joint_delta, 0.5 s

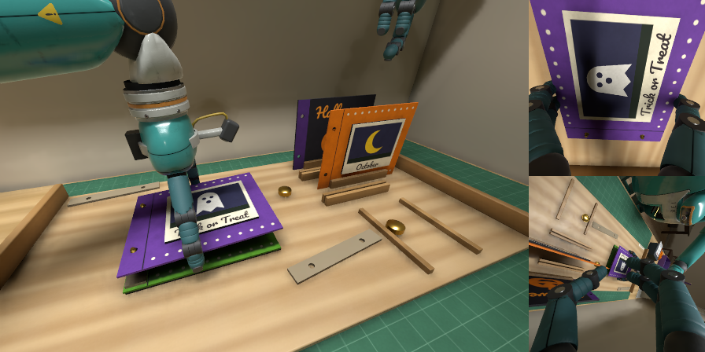R joints 92 65 -74 46 -43 115 66, 489 -326 262, -42 57 -70, -41 57 71, 26, tips 0 -22 145, 12 21 147, -12 21 146. L joints 74 25 -59 87 -114 94 -108, 456 -7 39, 0 -5 -100, -100 -2 0, 126, tips 0 84 139, 12 -84 140, -12 -84 140. Torso joints 470. Base. Head -19 30. Camera 193 -29 245, 82 -28 -50, -32 -95 0

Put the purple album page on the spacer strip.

R500500500500500500500499t500500500i500500500m500499500 L497498496494496494497500t500479508i500517507m500518507 B500500500
